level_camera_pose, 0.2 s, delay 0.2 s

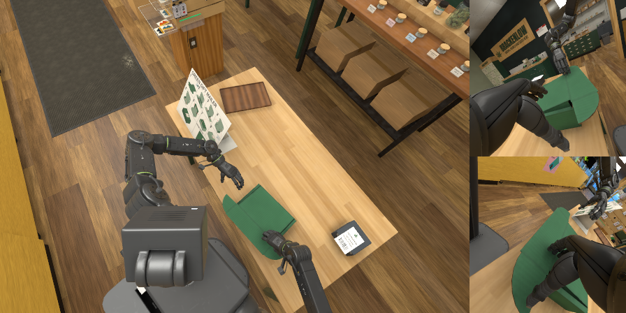R 177 1102 114, 5 100 -6, -67 8 74, 81, tips 13 -11 103, 18 88 104, 3 89 105, -11 90 102, -23 88 86. L -2 1064 380, 16 89 -42, -83 35 43, 81, tips 13 11 103, 18 -89 104, 3 -89 105, -11 -90 102, -23 -85 87. Base. Camera 1219, 1 90 44, 100 -1 0
R544775278505600494433508574081t500500500i500500500m500500500r500500500l500500500 L499766345516589458417535543081t500500500i500500500m500500500r500500500l500500500 B500500500

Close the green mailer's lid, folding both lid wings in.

R544781278506600493433509574080t500499500i500501500 L500772328496600502431496572081l499497498
